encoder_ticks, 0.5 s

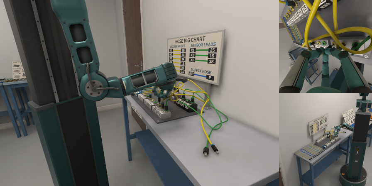R joints -57 -1 102 66 -67 134, 116 390 990, -50 37 -78, 12 -87 -48, 3, tips 0 -11 154, 6 3 152, -10 6 152. Torso joints 829. Base. Camera 510 -223 1230, -63 71 -30, 76 65 -6
1402,2037,3206,2805,1280,3569,3,0,-11,154,6,3,152,-10,6,152,829,0,0,2048

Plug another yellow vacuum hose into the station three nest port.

1403,2037,3178,2818,1289,3546,0,0,-6,152,7,3,152,-9,5,151,829,0,0,2048
